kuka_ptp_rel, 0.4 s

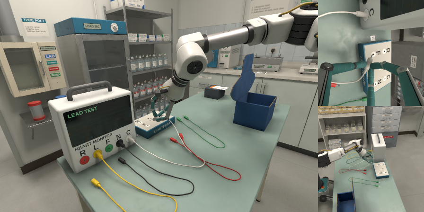R joints 132 45 -122 98 -99 58 -90, 726 -207 103, 58 -4 -82, 67 -55 50, 5, tips 0 -19 197, 4 1 199, -3 1 199. Torso joints 219. Base. Camera 291 231 387, 65 -67 -36, -73 -68 -4

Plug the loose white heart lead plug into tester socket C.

PTP_REL {A1 2.66, A2 -0.55, A3 -2.12, A4 -1.39, A5 -7.43, A6 -0.93, A7 -34.55}
GRIP(26.3)
SET_torso({t1 -0.9})
